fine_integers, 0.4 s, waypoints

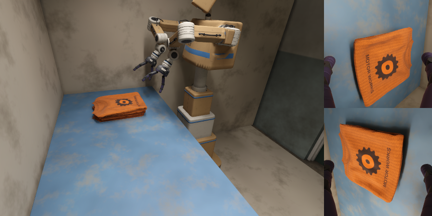R 452 -120 232, 58 -1 -81, -81 -1 -58, 126, tips 0 -75 146, 0 74 147. L 453 130 232, 61 8 -79, 79 -4 61, 126, tips 0 74 146, 0 -74 147. Base. Camera 794 1188 662, -32 -82 -47, -94 35 4
45246,-12012,23163,-18793,18600,-6198,12610,0,-7487,14646,0,7392,14655,45255,12996,23180,18863,18561,7342,12610,0,7407,14569,0,-7383,14667,0,0,0

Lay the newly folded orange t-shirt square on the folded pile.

51450,-13175,31263,-20078,20159,-3934,12569,0,-7566,14563,0,7385,14661,51477,16541,31330,20206,20084,4277,12595,0,7408,14566,0,-7401,14703,-3,1,0
